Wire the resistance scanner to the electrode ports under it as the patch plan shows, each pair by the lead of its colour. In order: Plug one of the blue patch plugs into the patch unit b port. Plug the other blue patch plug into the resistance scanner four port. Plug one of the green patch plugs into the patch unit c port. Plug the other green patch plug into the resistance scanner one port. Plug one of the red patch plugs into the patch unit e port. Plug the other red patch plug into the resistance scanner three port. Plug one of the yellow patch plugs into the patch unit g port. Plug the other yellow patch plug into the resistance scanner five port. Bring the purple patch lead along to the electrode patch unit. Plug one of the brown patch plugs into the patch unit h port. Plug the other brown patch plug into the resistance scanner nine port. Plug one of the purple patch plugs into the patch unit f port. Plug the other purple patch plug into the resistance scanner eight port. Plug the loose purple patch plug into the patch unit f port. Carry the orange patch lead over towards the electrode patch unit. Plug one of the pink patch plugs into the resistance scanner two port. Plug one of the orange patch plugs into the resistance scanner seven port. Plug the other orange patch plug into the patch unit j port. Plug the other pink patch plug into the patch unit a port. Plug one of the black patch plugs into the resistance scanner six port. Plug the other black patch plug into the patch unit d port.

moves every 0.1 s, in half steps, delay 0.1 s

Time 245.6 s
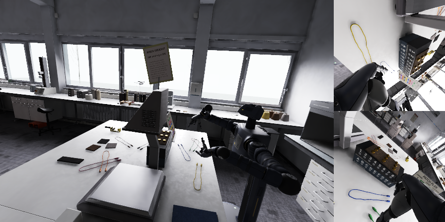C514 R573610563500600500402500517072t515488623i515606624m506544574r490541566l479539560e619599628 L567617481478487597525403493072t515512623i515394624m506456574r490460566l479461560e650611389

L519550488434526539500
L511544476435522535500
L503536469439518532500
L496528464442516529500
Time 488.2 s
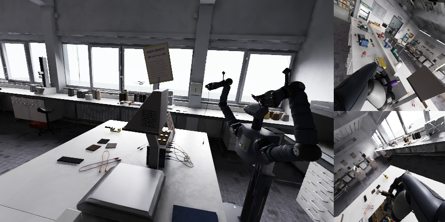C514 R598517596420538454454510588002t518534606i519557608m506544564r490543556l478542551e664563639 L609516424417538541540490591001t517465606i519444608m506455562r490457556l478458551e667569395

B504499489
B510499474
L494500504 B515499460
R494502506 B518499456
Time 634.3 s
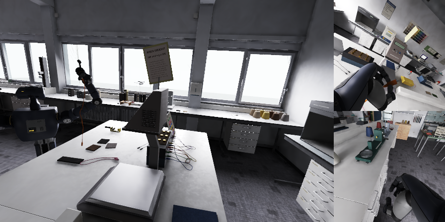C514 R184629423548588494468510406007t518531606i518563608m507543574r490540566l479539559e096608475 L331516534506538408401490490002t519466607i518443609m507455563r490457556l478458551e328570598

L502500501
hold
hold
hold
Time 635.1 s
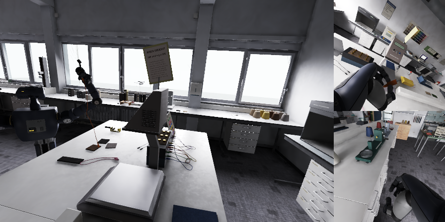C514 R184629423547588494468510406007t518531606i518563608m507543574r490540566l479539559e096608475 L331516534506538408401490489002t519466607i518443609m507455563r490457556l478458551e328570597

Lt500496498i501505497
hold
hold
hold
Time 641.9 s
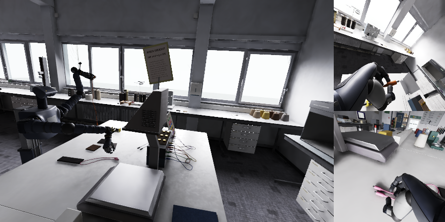C514 R389673532546589494488500401007t518531606i518563608m507543574r490540566l479539559e307612513 L288517671586538466467490406002t518466607i519444608m507455563r490457556l478458551e229569695

hold
hold
hold
hold
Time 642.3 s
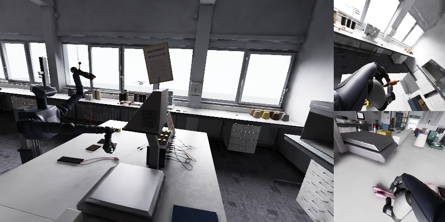C514 R388672532547588494487500401007t518531606i518563608m507543574r490540566l479539559e307612514 L288516671586538466467490406002t518466606i519444608m507455563r490457556l478458551e229569695

R500500498
hold
hold
hold
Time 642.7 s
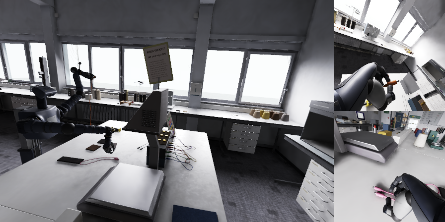C514 R389672531547588494487500401007t518531606i518563608m507543574r490540566l479539559e307612514 L288516671586538466467490406002t518466606i519444608m507455563r490457556l478458551e229569695

hold
hold
hold
hold
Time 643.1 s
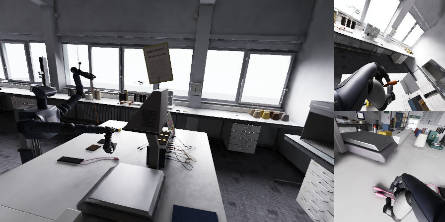C514 R389672531546588494487500401007t518531606i518563608m507543574r490540566l479539559e307612514 L288516671586538466467490406002t518466606i519444608m507455563r490457556l478458551e229569695

hold
hold
R502500502502500500500t500499500i500501500
R505504511514502498500t499491502i498509500
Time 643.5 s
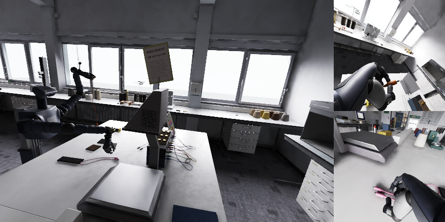C514 R389672531546588494487500401007t518531606i518563608m507543574r490540566l479539559e307612514 L288516671586538466467490406002t518466606i519444608m507455563r490457556l478458551e229569695

R510508517525502497500t498483504i497517503
R507508511516502498500t497485506i497517506
R504502502506500499500t497489504
R500500502
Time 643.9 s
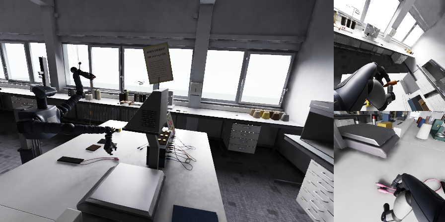C514 R390674534548588504486512402032t515515611i515580612m507543574r490540566l479539559e307612513 L288516671586538466467490406002t518466606i519444608m507455563r490457556l478458551e229569695

hold
Rt500499500
Rt501500500
hold
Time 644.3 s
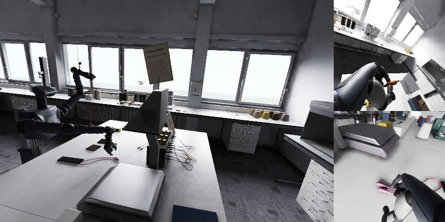C514 R390674534548588504486512402036t514512612i515582614m507543574r490540566l479539559e307612512 L288516671586538466467490406002t518466606i519444608m507455563r490457556l478458551e229569695

hold
hold
hold
hold
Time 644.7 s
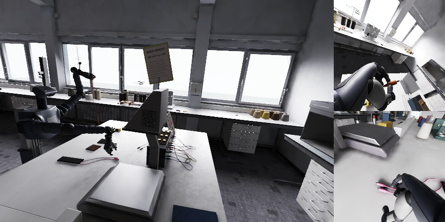C514 R390674534548588504486512402036t515512612i515582614m507543574r490540566l479539559e307612512 L288516671586538466467490406002t518466606i519444608m507455563r490457556l478458551e229569695

hold
hold
hold
hold
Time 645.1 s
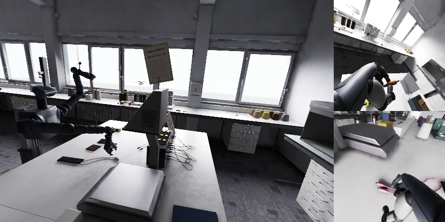C514 R390674534548588504486512402036t515512612i515582614m507543574r490540566l479539559e307612512 L288516671586538466467490406002t518466606i519444608m507455563r490457556l478458551e229569695

R508522499
R514544500
R510544501
R504528500
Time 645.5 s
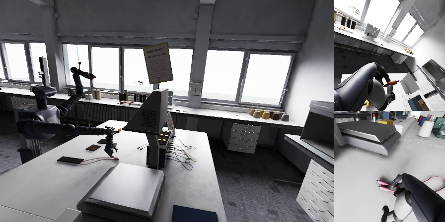C514 R392679534548588504486512402036t515512612i515582614m507543574r490540566l479539559e307616515 L287516671586538466467490406002t518466606i519444608m507455563r490457556l478458551e229569695

R500516498
R498510498
R499506494
R502504486
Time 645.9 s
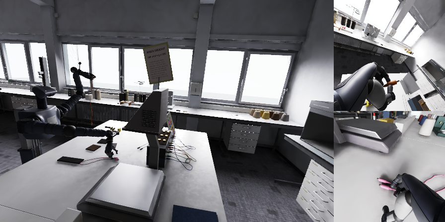C514 R392683534548588504486512402036t515512612i515582613m507543574r490540566l479539559e307619517 L287516671586538466467490406002t518466606i519444608m507455563r490457556l478458551e229569695

R505502476i500501500
R507502471
R508502467i500502500
R506502466
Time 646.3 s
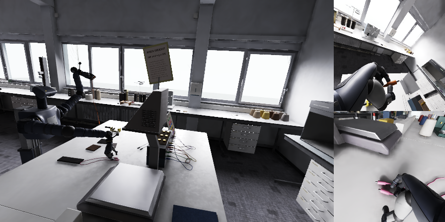C514 R393683529548588504486512402035t515512612i515581613m507543574r490540566l479539559e307618514 L288516671586538466467490406002t518466606i519444608m507455563r490457556l478458551e229570695

R505502468
R505502470i499503500
R505502474i499503501
R504500482i499503501
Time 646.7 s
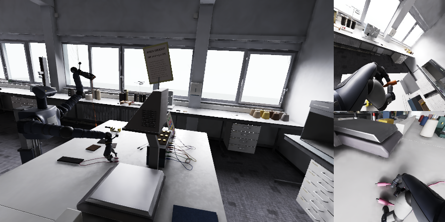C514 R394683523548588504486512402036t515512612i515581613m507543574r490540566l479539559e307618509 L287516671586538466467490406002t518466606i519444608m507455563r490457556l478458551e229570695

R503494490
R502486496i500503501
R500472498i500501500
R500464500i500499500
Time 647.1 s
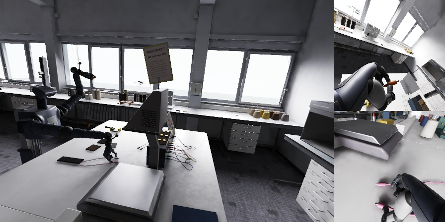C514 R395681521548588504486512402037t515512612i515584614m507543574r490540566l479539559e307617508 L288516671586538466467490406002t518466606i519444608m507455563r490457556l478458551e229570695

R500476502
Ri500498500
R500500500
hold
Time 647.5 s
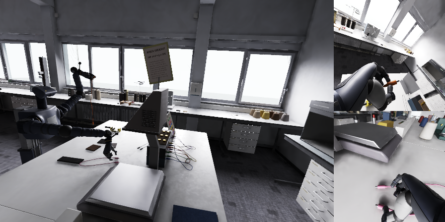C514 R395677521548588504486512402036t515512612i515583614m507543574r490540566l479539559e307614506 L287516671586538466467490406002t518466606i519444608m507455563r490457556l478458551e229569695

hold
hold
hold
Rt502507494i502492494
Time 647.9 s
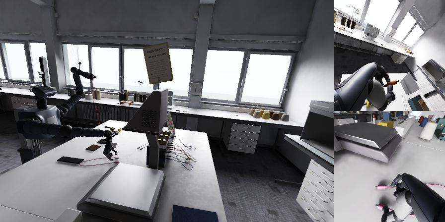C514 R395677521548588504486512402036t515512612i515582614m507543574r490540566l479539559e307614506 L288516671586538466467490406002t518466606i519444608m507455563r490457556l478458551e229569695

Rt502512494i502489494
Ri502490495
Rt501510499i501494499
Ri501495500
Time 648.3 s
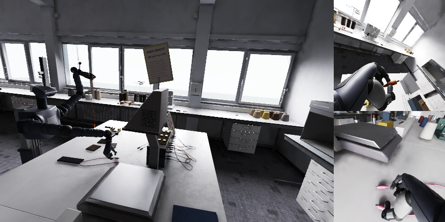C514 R395677521548588504486512402019t517523607i517571608m507543574r490540566l479539559e307614506 L288516671586538466467490406002t518466606i519444608m507455563r490457556l478458551e229569695

R498498504t500502500i500499500
R487490523494500501500t500499498i501494498m500500499r500500499l500500499
R475482546486500502500t500498500i500498500m499500500r500500501l501500500
R468478557484500502500t500500499i500497499r500500501
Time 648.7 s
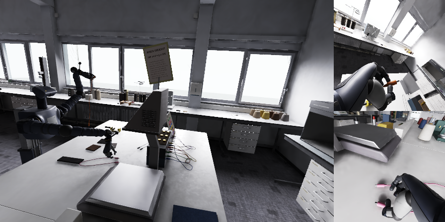C514 R393675524547588501486509401013t517526606i518566607m507543574r490540565l478539559e307614507 L288516670586538466467490406002t518466606i519444608m507455563r490457556l478458551e229569695

R470480553486500502500t501510497i501492497m500500498r500501498l500501499
R482488532490500501500t500502500i500498500m501500500r500501500l500501500
Rt501506499i501495499m500500498r500500498l500500499
R500500498t500497502i499505502m500500502r500500501l500499501
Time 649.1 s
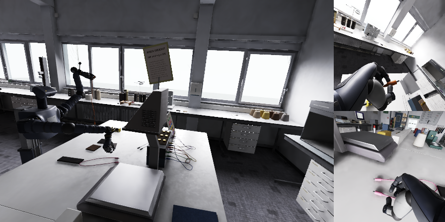C514 R388672533547588493486500401006t517531605i518561606m507543573r490541565l479540559e307612514 L287516671586538466467490406002t518466606i519444608m507455563r490457556l478458551e229569695

Rt500497501
Rl500500501
Rr500500501
hold
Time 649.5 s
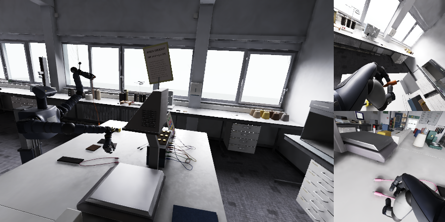C514 R388672533547588493486500401011t517528606i517565607m506543574r490541566l478539559e307612515 L288516671586538466467490406002t518466606i519444608m507455563r490457556l478458551e229569695

hold
hold
hold
hold
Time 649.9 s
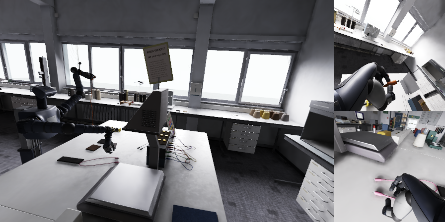C514 R388672533547588493486500401011t517528606i517565607m506543574r490540566l478539560e307612515 L288516671586538466467490406002t518466606i519444608m507455563r490457556l478458551e229569695

hold
hold
hold
hold
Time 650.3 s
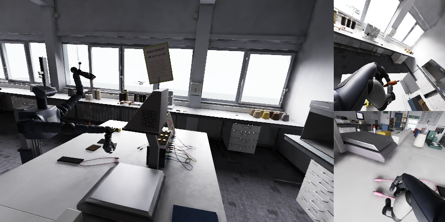C514 R388672533547588493486500401011t517528606i517565607m506543574r490540566l478539560e307612515 L288516671586538466467490406002t518466606i519444608m507455563r490457556l478458551e229569695

hold
hold
hold
hold
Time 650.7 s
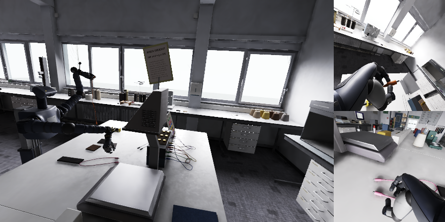C514 R388672533547588493486500401011t517528606i517565607m506543574r490540566l478539560e307612515 L288516671586538466467490406002t518466606i519444608m507455563r490457556l478458551e229569695

R511514491500498500500
R522528480500494500500
R527534477500492500500
R526534479500492500500
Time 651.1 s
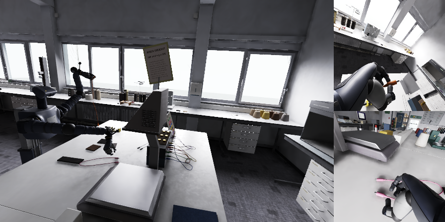C514 R391676530547588495489500401011t517528606i517566607m506543574r490540566l478539560e307614515 L288516671586538466467490406002t518466606i519444608m507455563r490457556l478458551e229570695

R521534488
R515534496
R508528499
R502520500
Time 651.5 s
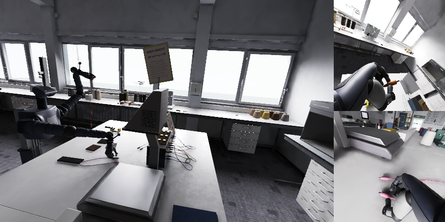C514 R395683528546588496492500400011t517528606i517566607m506543574r490540566l478539560e307620519 L288516671586538466467490406002t518466606i519444608m507455563r490457556l478458551e229569695

R500512500
hold
R500504498
hold
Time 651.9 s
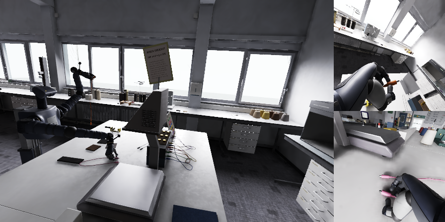C514 R395685528547588496492500400011t518528606i517565607m506543574r490540566l478539560e306622520 L287516671586538466467490406002t518466606i519444608m507455563r490457556l478458551e229569695

R500502500
hold
Rt499500501
Ri500500501
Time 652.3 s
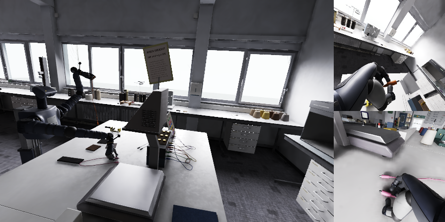C514 R395686528547588496492500400011t518528606i517565607m506543574r490540566l478539560e306622520 L287516671586538466467490406002t518466606i519444608m507455563r490457556l478458551e229570695

hold
Rt500505500i501495500
hold
R500502498i501495500
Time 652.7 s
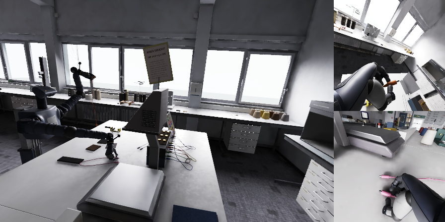C514 R395685528547588496492500400008t518530606i518563608m506543574r490540566l478539560e306622520 L287516671586538466467490406002t518466606i519444608m507455563r490457556l478458551e229570695

Ri500495500
R500500498i500495500
R500500500t499502500i500495500
Rt500500499i500498499m500500499r500500499
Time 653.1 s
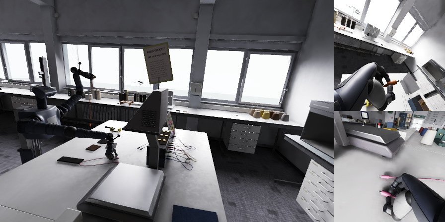C514 R395685528547588496492500400003t518533606i518558608m506543574r490540566l478539560e306622520 L287516671586538466467490406002t518466606i519444608m507455563r490457556l478458551e229570695

Rt500504497i501496497m500500497r500500497l501500498
R500498500t501506496i501494495
R500486500t501504498i501497498m500500497r500500497l501500497
R500472500t500503499i500496499m500500497r500500497
